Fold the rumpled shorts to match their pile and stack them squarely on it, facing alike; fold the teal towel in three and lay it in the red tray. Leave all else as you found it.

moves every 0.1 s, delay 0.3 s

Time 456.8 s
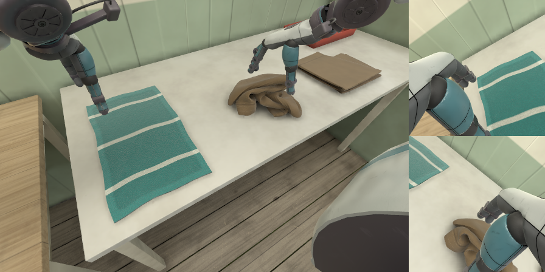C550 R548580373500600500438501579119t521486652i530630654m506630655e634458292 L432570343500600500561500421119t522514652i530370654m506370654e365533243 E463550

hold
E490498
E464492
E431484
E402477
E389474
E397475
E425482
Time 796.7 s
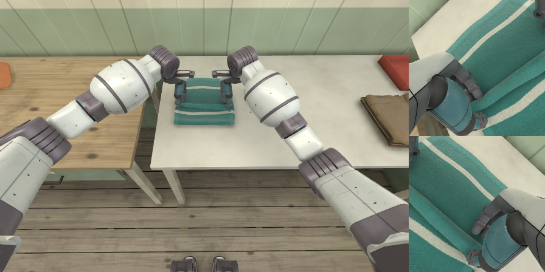C558 R525666400505595469486531594034t521531653i529585655m506585654e585626297 L471666400495595469487468406032t521468653i530416655m506415654e392604307 E500558

R500500498506500501500t500492500i500507500m500507500 L500500498506500499500t500507500i500493500m500493500
R500501499507500501500 L500501498507500499500t500507500i500493500
R500501499507500501500t500496500 L500501498507500499500
R501501498507500501500 L500500498507500499500
R501500498507500501500 L499500499507500499500
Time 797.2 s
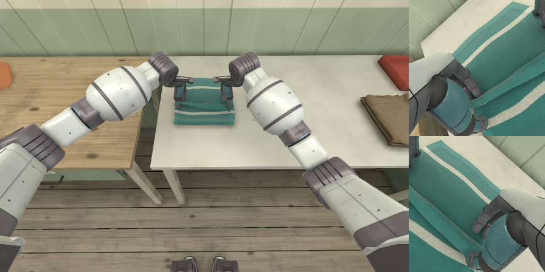C558 R525666400503598480486520597042t521527653i530589655m506590654e589629292 L471666400497598480487480403041t521472653i530411655m506411654e388606302 E500558

R500501498507500501500 L500501498507500499500
R500502498506500501500 L500502498506500499500
R500500499504500501500 L500500499504500499500
hold
hold
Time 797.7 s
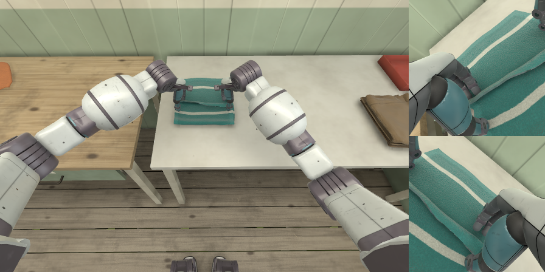C558 R525666400501600493486507599050t521523653i530593655m506593654e592632285 L471666400498600492487492401049t521477653i530407655m506407654e384608297 E500558

hold
hold
hold
hold
hold
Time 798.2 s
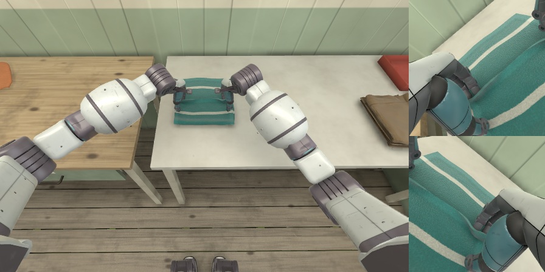C558 R525666400500600496486504599050t521523653i530593655m506593654e593633283 L471666400499600496487496401049t521477653i530407655m506407654e383609296 E500558

hold
R500501503t500498500i500502500m500502500 L500501503t500502500i500498500m500498500
R500502507t500497500i500503500m500503500 L500501507t500504500i500497500m500496500
R500503512 L500502512501500500500m500497500
R500503517i500502500 L500503516t500502500
R499502521 L501503520e508496511
R499501523 L500501523
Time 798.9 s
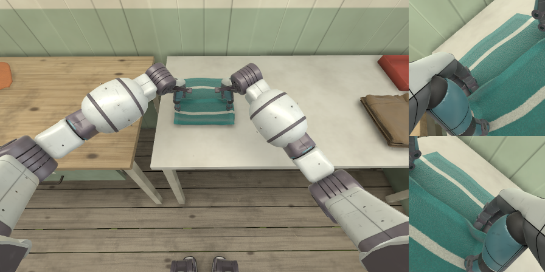C558 R525667402500600496486504599054t521521653i530595655m506595654e592633284 L471667402499600496487496401054t521479653i530405655m506405654e384609296 E500558

R500502523 L499500524
R501501524 L500501523
R500500524 L501500524
R500499524 L500500524
R500500524 L500500524
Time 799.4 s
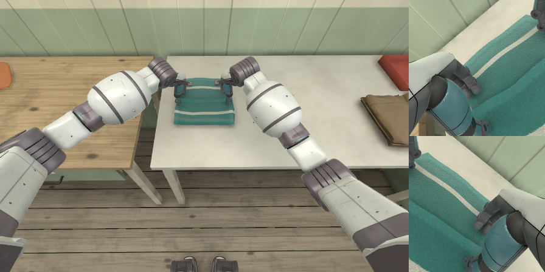C558 R525668413500600496486504599056t521520653i530596655m506596654e588630291 L471668412499600496487496401056t521480653i530404655m506404654e389607301 E500558

R500500524e492488517 L499500524
R500500523 L500499524
R500499524 L500499524
R500500523 L500499524
R499499523 L500500524
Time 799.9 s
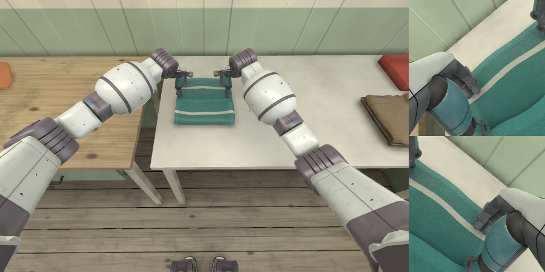C558 R525668425500600496486504599056t521520653i530596655m506596654e582625300 L471668425499600496487496401056t521480653i530404655m506404654e397605308 E500558

R500499523 L500499524e515490514
R500498524 L501498524
R500498524 L501498524
R499499523 L501499523
R499499520 L500499521
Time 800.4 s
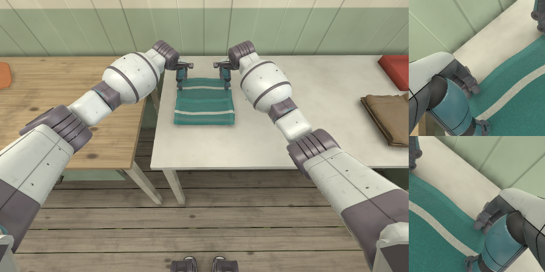C558 R525668438500600496486504599056t521520653i530596655m506596654e576618309 L471667437499600496487496401056t521480653i530404655m506404654e405602315 E500558

R499498518 L500499519
R500499514 L500500514
R500500509 L500499510
R500499505
L500499501
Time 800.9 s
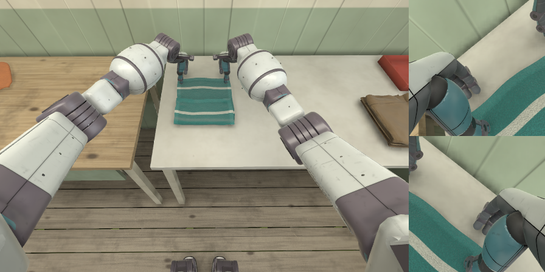C558 R524667448500600496486504599056t521520653i530596655m506596654e569610317 L471667448499600496487496401056t521480653i530404655m506404654e415597322 E500558

hold
hold
R500501499
R500501497 L500501498500501500500
R500502495 L500502496
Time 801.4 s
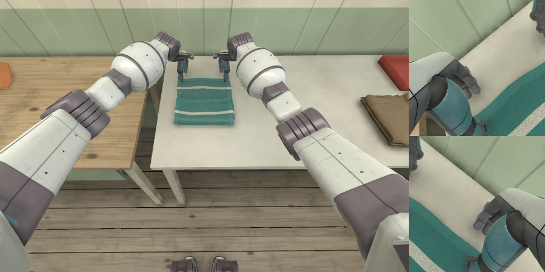C558 R524667450500600496486504599056t521520653i530596655m506596654e567608319 L471667450499600497487497401056t521480653i530404655m506404654e418596324 E500558

R499502495 L500503495
R499502495500499499500 L501502495
R499503496 L501502496
R500504497 L501503497
R499504498 L501504499
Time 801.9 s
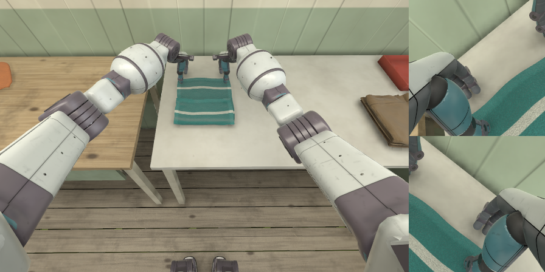C558 R524668449500600497486503599056t521520653i530596655m506596654e568610318 L471668449499600497486497401056t521480653i530404655m506404654e417597323 E500558

R500503499 L500504500
R500504500 L500504500
R500505501 L500505500
R499505500 L500506500
R500505500 L500506500
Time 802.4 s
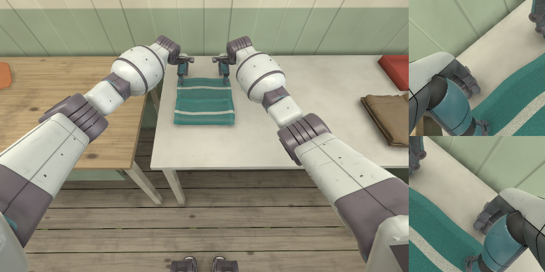C558 R524669447501600496485504599056t521520653i530596655m506596654e568611317 L471669448499600497486497401056t521480653i530404655m506404654e416598322 E500558

R500500500 L500500500
hold
Li500499500
hold
hold
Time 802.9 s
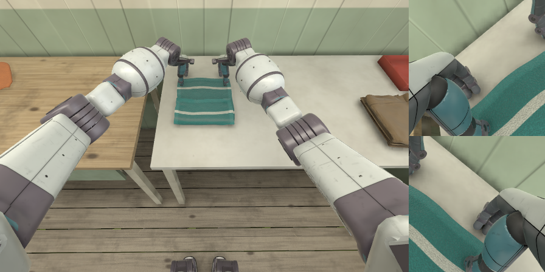C558 R523671447501600496485504599056t521520653i530596655m506596654e568611317 L471671448499600497486497401056t521480653i530404655m506404654e417598322 E500558

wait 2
R501501500 L500501500
R501502500 L500502500
R500503500 L500503500
R500503500 L500504500
R500504500
R500505500t500501500i500499500 Lt500499500i500501500
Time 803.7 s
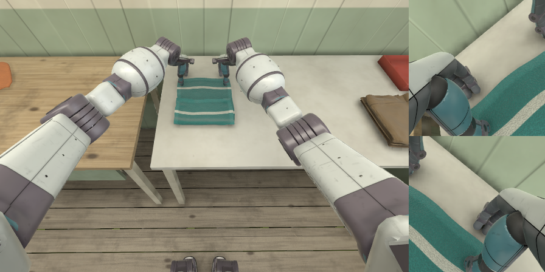C558 R524671447501600496485504599056t521520653i530596655m506596654e568611317 L471671448499600497486497401056t521480653i530404655m506404654e417598322 E500558

R500505499500500500500 L500504499t500498500
Rt501506500i500496500m500498500 L500504498t501493500i500504500m500502500
R501504498t501515498i500490499m500495499 L499504497t501484498i500511499m500505499
R501504497t502525495i500483497m500492498 L499504497t502474495i500518497m500509498
R501503497t502526494i500481497m500491498 L499503497t502473493i500520496m500510498
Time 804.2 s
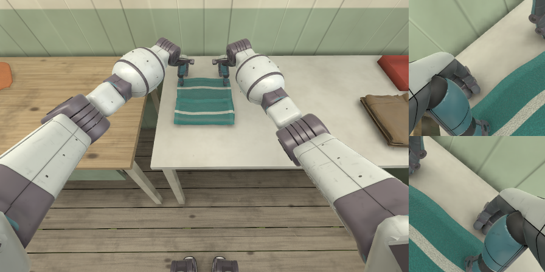C558 R524671448501600497485503599055t521521653i529596654m506596654e568612317 L471671448500600497486497401056t521480653i529404655m506404654e417599322 E500558

R500502498t502521495i500484497m500490499 L500502498t502478494i500517496m500511498
R500501498t501513497i500489498m500491499 L500501498t501488497i500511498m500509499
R500500498t500504500 L499500498t500499501i500504500m500505500
R500501497t499500501i500497500m500496500 L499500497t499501502i500502501m500503501
R500501497t499496502i500500501m500498501 L499502497t499504502i500500501
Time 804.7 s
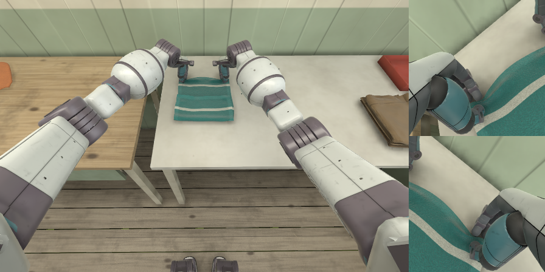C558 R524672446501600497485503599012t523549648i529577651m506585652e569613315 L471671446499600497486497401010t523450647i529425651m506416652e415600321 E500558

R500502497t499494503i500501502 Lt499506502m500501501
R501503497t499493503m500500501 L499503498t499507503i500499501m500501501
Rm500499501 L499504497
R501504497 L499504496
R501505497t500502500i500497500m500497500 L499504497t500497499i500504499m500503499
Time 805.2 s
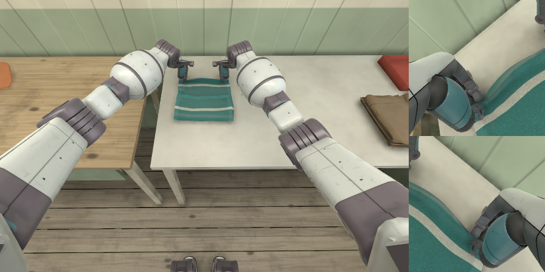C558 R524672445501600497485503599007t523549649i529575652m506579653e570614315 L471671445499600497486497401008t523452649i529425652m506421653e414600320 E500558

R501504497t501505499i500495499m500497499 L499504497t501493498i500507498m500504499
R501504497t501512496i500490497m500495498 L499504497t501486495i500511497m500506498
R501503498t502516494i500488496m500493498 L499503498t502482493i500513496m500507498
R501502498t503522491i500485494m501491497 L500503498t503477490i500516494m500508497
R501502498t503522491i500484494 L500503497t503477490i500517493m501508497
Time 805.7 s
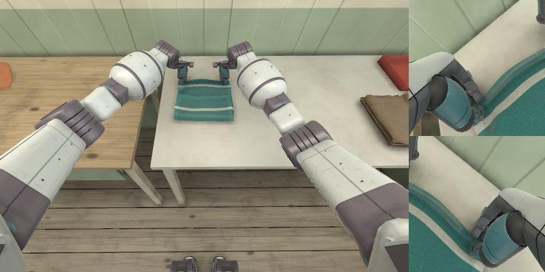C558 R524672444501600497485503599007t522548651i529574653m506576653e571615314 L471671444500600497486497401007t522452650i529427652m506424653e413601320 E500558

R501503498t503523490i500483494m500494498 L500503497t502477490i499518493m501508497
R501503498t503523490i499482493m500494498 L499504497t502477490
R501503497t502524489i499481492m500493497 L499504497t502476490i499520493m500507498
R501503497i499480492m501492497 L499504497
R501504498t503524489 Lt503475489i500521492m500507498
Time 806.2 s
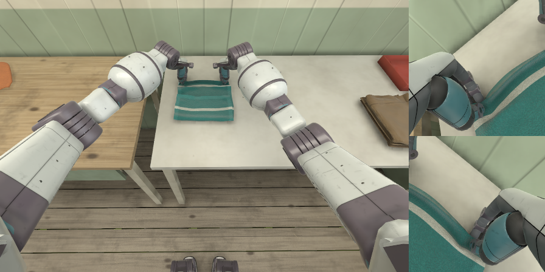C558 R524672442501600497485503599000t523553650i530571653m506570652e572616312 L471671443499600497486497401000t523449650i530428653m506429652e411601318 E500558

Lt503474488i500522491m500508497
Rt502525488i498480492 L499504499
Rm500492497 Lm501508497
hold
R501503500t503526488i498479492 Li500523491
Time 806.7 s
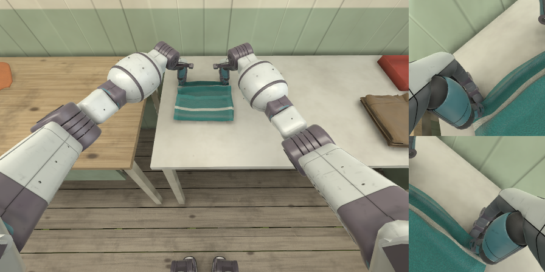C558 R525672441501600497485503599000t523553650i531571653m507569652e572617312 L471671442500600497486497401000t522449650i528428654m505431652e411602318 E500558

Lt503473488
Rt503527488m500492496
Ri500478491 Lm500508497
Rt504528487 Lt504472487i502523490
Rm501492496
Li500524490m501508496
hold
